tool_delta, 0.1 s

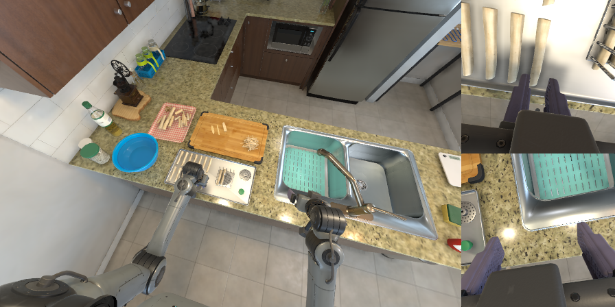R 292 653 137, 13 87 48, 97 0 -26, 94. L -160 848 244, 0 100 0, 97 0 -26, 22. Base. Head 15 63. Camera 1814, 0 89 45, 100 0 0

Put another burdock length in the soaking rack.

R500500500 L500498527500500500500 B500500500
